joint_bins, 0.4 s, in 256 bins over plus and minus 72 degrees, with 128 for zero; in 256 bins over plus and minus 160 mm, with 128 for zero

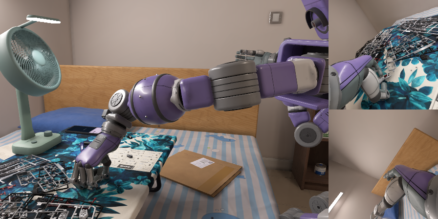R joints 62 -20 -17 139 -13 -71 93, 563 -13 537, 66 74 16, 75 -65 -12, 96, tips 15 -12 123, 21 106 124, 4 106 125, -13 107 122. L joints -46 83 70 75 55 -75 97, 331 740 216, 0 0 -100, 31 -95 0, 11, tips 17 -28 106, 18 -66 107, 6 -43 74, -10 -40 66. Torso joints 191. Camera -267 903 563, 82 -51 -24, -53 -85 1

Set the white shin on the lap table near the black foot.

128 128 128 128 128 128 128 255 128 128 128 128 128 128 128 128 128 128 128 128 128 128 127 127 128 129 128 12 128 124 128 128 131 128 128 128 128 128 128 128 128
